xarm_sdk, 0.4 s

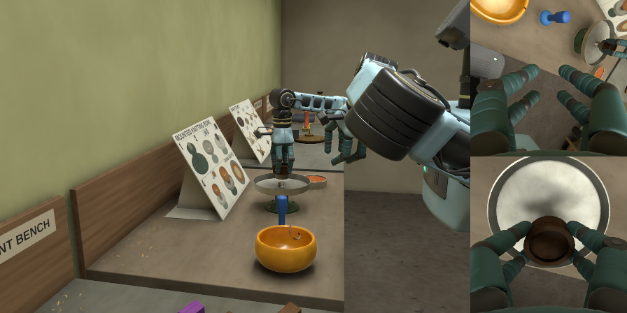R 489 -332 138, 0 0 -100, 32 -95 0, 37, tips 19 -26 130, 19 28 131, -19 28 131, -19 -27 131. L 323 -12 263, 27 -46 -85, 42 -74 53, 22, tips 18 19 131, 19 -19 132, -19 -19 131, -19 19 131. Camera 353 933 482, 22 -95 -23, -98 -22 -2
right.set_servo_cartesian([489.4, -331.7, 138.2, 179.9, 0.0, 18.7])
right.set_gripper_position(285)
right.move_thumb(19.3, -25.9, 129.8)
right.move_index(18.6, 27.7, 130.8)
right.move_middle(-18.6, 28.5, 130.9)
right.move_ring(-18.6, -27.1, 130.6)
left.set_servo_cartesian([323.0, -12.4, 262.6, 148.0, -0.6, 29.8])
left.set_gripper_position(164)
left.move_thumb(18.3, 19.1, 131.1)
left.move_index(18.6, -18.7, 131.5)
left.move_middle(-18.6, -18.9, 130.6)
left.move_ring(-18.6, 18.8, 131.2)

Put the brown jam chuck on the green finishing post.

right.set_servo_cartesian([489.6, -332.6, 129.4, 179.9, 0.0, 18.7])
right.set_gripper_position(175)
right.move_thumb(18.3, 4.7, 116.0)
right.move_index(18.6, -20.2, 102.8)
right.move_middle(-18.6, -19.1, 103.1)
right.move_ring(-18.6, 19.2, 103.1)
left.set_servo_cartesian([322.8, -12.3, 262.7, 148.0, -0.6, 29.8])
left.move_thumb(18.3, 19.6, 131.4)
left.move_index(18.6, -18.6, 131.6)
left.move_middle(-18.6, -19.2, 130.7)
left.move_ring(-18.6, 19.5, 131.3)
